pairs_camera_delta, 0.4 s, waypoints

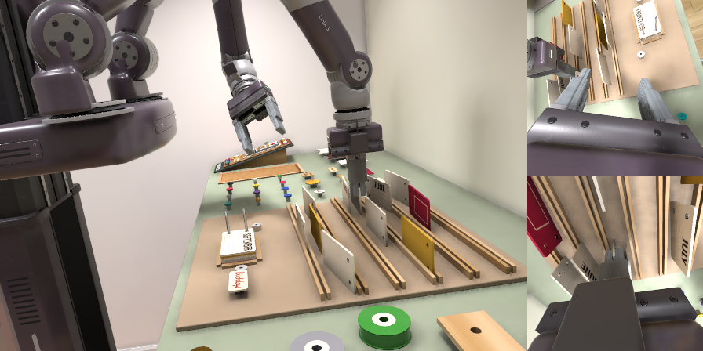R 183 26 792, 13 96 23, -99 12 4, 2. L -1 -79 852, 28 82 -51, -80 49 35, 70. Base. Camera 292, -12 -96 -23

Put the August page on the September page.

R: position x=-17 y=-74 z=-20 rotation rx=+1.6 ry=-4.2 rz=-0.2 grip=-2 | L: position x=-1 y=+0 z=+0 rotation rx=+5.8 ry=+16.8 rz=-10.5 | base forward=+0 left=+0 turn_left=+0.0
